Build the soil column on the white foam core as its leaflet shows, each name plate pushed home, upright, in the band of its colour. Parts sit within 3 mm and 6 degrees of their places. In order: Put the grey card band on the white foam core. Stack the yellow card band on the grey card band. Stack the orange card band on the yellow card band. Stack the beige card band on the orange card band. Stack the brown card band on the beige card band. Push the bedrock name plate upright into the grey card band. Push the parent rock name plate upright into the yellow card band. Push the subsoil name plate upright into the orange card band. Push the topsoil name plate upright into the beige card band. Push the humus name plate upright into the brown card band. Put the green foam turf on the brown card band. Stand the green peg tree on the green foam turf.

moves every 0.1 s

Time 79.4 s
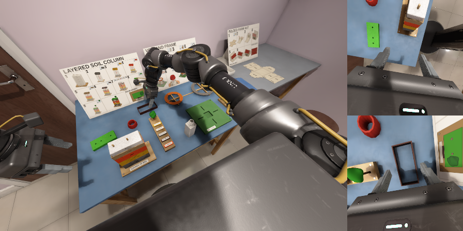C552 R456636380470594483449500586074e520553349 L416593279530594516548500412074e348531229 E475552

hold
R499506500
R497517500
R496526499
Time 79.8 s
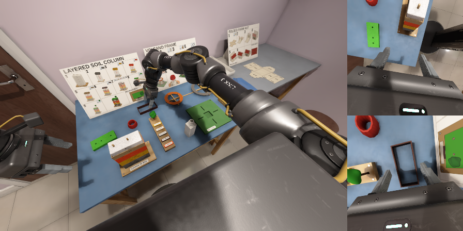C552 R456639380470594483449500586074e518556348 L416593279530594516548500412074e348531229 E475552

R495526498500500499500
R497520499
R498509499
hold
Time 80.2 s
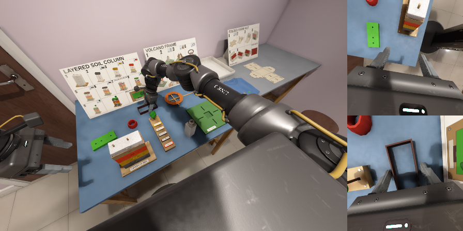C552 R455647380471594482449501586074e514561346 L416594279530594516548500412074e348531229 E475552

hold
hold
R500499501500500500497
hold
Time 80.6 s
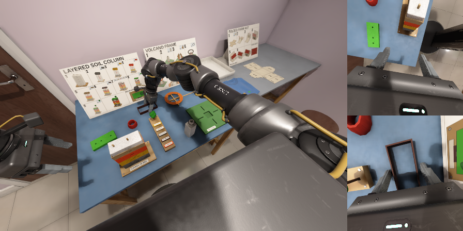C552 R454647380471594482449500586074e514561346 L416594279530594516548500412074e348531229 E475552

R500500500
R500500499500500500497
hold
R500500500500500500497
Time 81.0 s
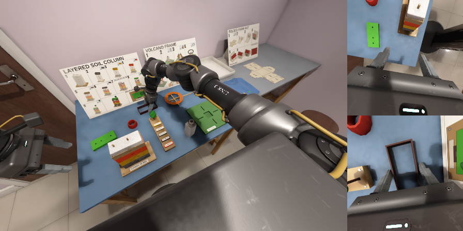C552 R454647380471594482449501586068e514561346 L416593279530594516548500412074e348531229 E475552

hold
R500500500500500500497
hold
R500500500500500500497
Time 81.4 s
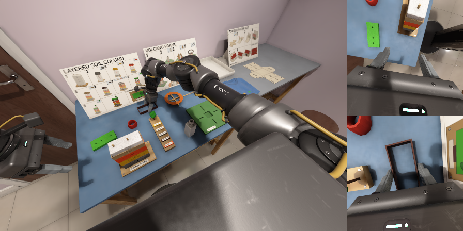C552 R454647380471594482449501586062e514561345 L416594279530594516548500412074e348531229 E475552

hold
R500500500500500500497
hold
R501499500500500500497
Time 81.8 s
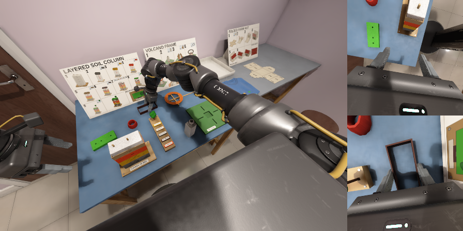C552 R454647380471594482449501586058e514561345 L416594279530594516548500412074e348531229 E475552

R501497500
R500487500
R500474498
R500460494
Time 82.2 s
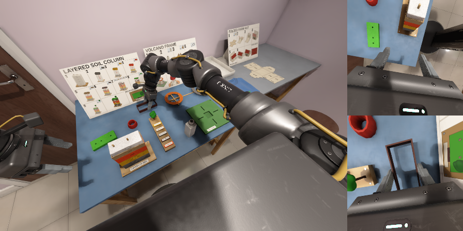C552 R454642379471594482449501586058e516557347 L416594279530594516548500412074e348531229 E475552

R500452487
R500450480
R500452474
R500455470
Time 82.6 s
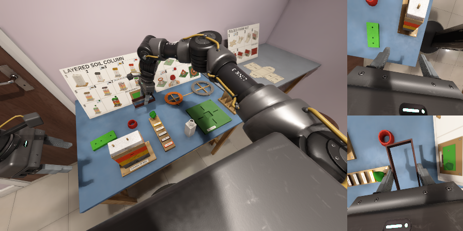C552 R454620371471594483449500586058e525544351 L416593279530594516548500412074e348531229 E475552

R500457467
R500460463499501500500
R499464460e516480501
R499468456e512479499
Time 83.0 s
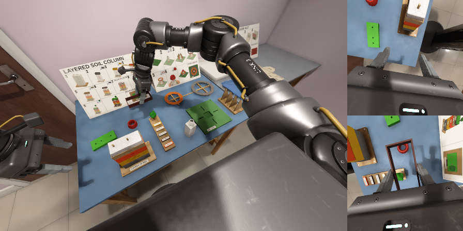C552 R454604355471594483450500587058e533535352 L416594279530594516548500412074e348531229 E475552

R499473453
R499476451
R499478450e501479495
R499481449499500500500e498478494
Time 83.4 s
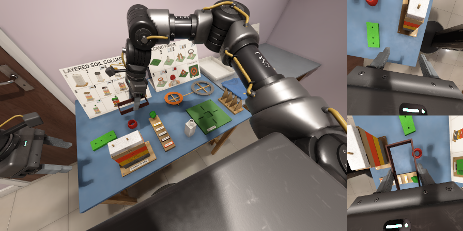C552 R454594335471594483450500587058e536527351 L416593279530594516548500412074e348531229 E475552

R499483448
R499487447499501500500
R499492446
R499498446
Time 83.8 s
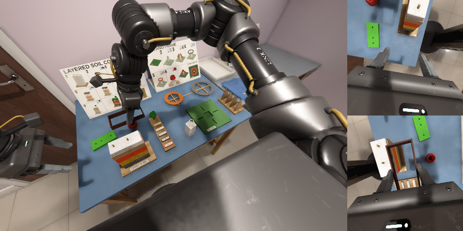C552 R453590317470594484451500587058e532522348 L416594279530594516548500412074e348531229 E475552

R499503448
R499507455
R499509465
R500506481
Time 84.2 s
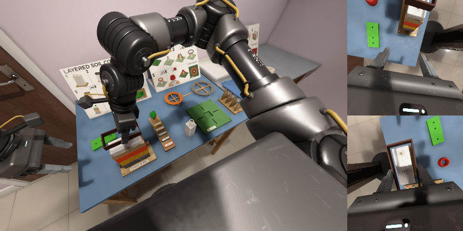C552 R453592297471594483451500587058e523522345 L416594279530594516548500412074e348531230 E475552

R500503493
hold
hold
hold
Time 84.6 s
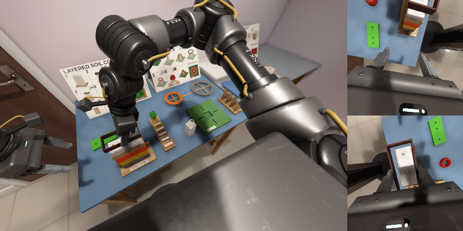C552 R453593296471594483451500587058e522523345 L416594279530594516548500412074e348531229 E475552

R500510500 L500500500
R500520500501500499500
R500523500
R500519501
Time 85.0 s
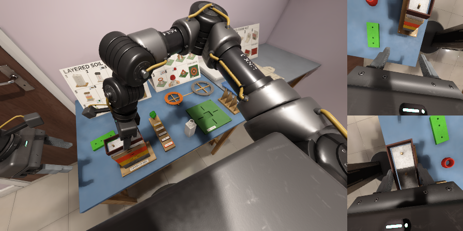C552 R453599296472594484451500587058e520527345 L416594279530594516548500412074e348531229 E475552

R500517500
R500515500
R501510500
hold
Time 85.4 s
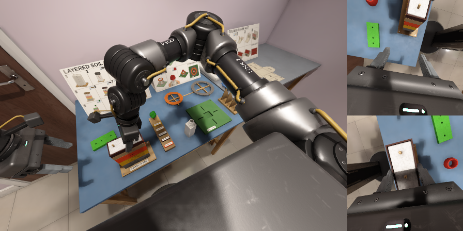C552 R453605296471594484451500587058e519532346 L416594279530594516548500412074e348531229 E475552

hold
hold
R500500500500500500516
hold
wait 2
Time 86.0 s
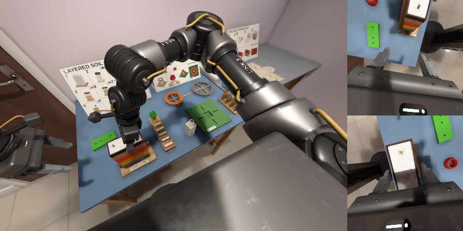C552 R453605296471594484451500587074e519532346 L416594279530594516548500412074e348531229 E475552

hold
hold
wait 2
R504487502
R508474504e513477499
